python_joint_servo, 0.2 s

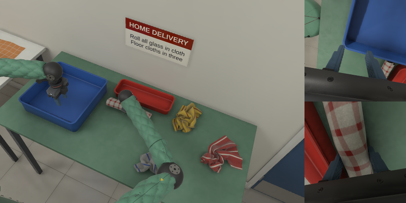R joints 71 23 -81 82 55 -77 -33, 934 -3 882, 35 2 -93, -93 -5 -35, 52. L joints 99 58 -96 121 94 -89 -19, 659 261 1094, 0 0 -100, 99 14 0, 46. Torso joints 718. Camera 115 -472 2140, 58 24 -78, 47 -88 8
right.servo_j([1.236, 0.393, -1.410, 1.434, 0.952, -1.344, -0.567])
right.gripper.move(0.052)
left.servo_j([1.728, 1.017, -1.672, 2.113, 1.648, -1.556, -0.336])
left.gripper.move(0.046)
torso.move(0.718)

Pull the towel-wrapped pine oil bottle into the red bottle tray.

right.servo_j([1.237, 0.393, -1.410, 1.433, 0.953, -1.345, -0.568])
right.gripper.move(0.047)
